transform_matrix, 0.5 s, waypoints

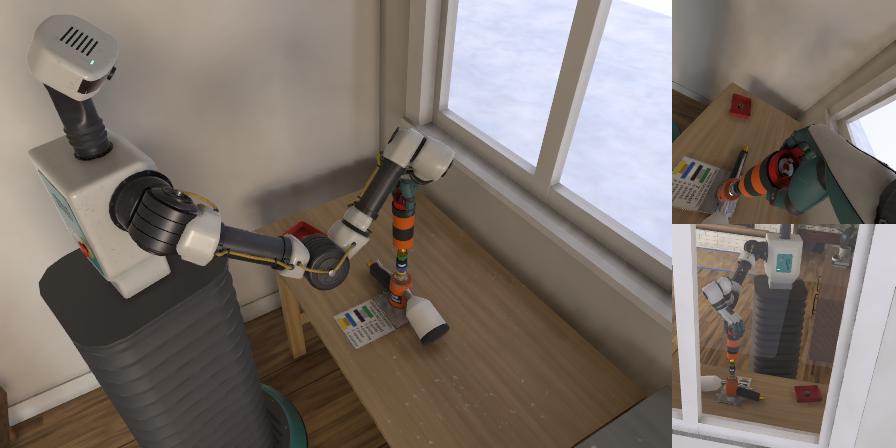R 550 -284 395, 0 0 -100, 44 90 0, 49, tips 15 15 124, 21 79 126, 4 79 126, -13 70 121, -28 74 109. Base. Camera -222 -911 1213, 49 56 -66, 72 -69 -5
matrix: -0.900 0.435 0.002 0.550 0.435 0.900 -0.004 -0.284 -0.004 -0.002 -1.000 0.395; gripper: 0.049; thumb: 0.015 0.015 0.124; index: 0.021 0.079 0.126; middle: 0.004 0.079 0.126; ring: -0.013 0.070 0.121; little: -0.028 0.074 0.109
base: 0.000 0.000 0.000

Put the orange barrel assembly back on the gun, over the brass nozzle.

matrix: -0.953 0.304 -0.015 0.551 0.304 0.953 0.014 -0.287 0.019 0.009 -1.000 0.325; gripper: 0.035; thumb: 0.018 0.054 0.112; index: 0.020 0.054 0.120; middle: 0.005 0.065 0.122; ring: -0.013 0.069 0.121
